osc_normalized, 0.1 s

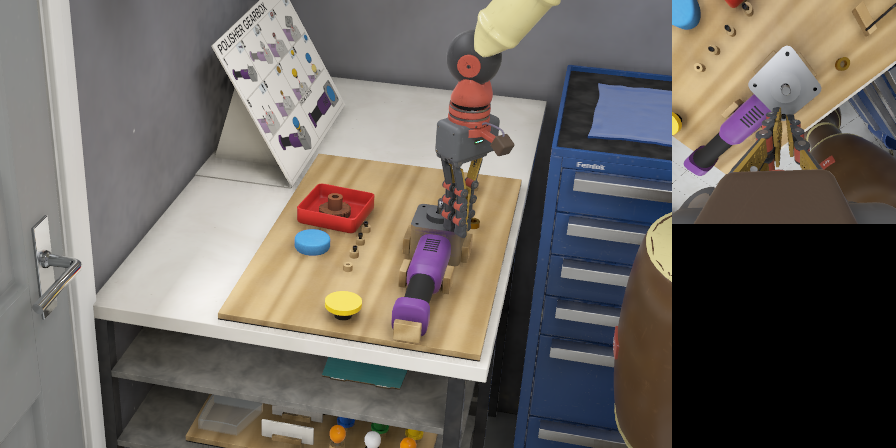R 468 -50 95, 0 -1 -100, -67 -74 1, 7. Base. Camera 385 1549 943, 15 -87 -48, -98 -19 2

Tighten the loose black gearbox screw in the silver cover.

[0.009, 0.003, 0.000, 0.002, 0.001, -0.333, 1.00, 0.000, 0.000, 0.000]
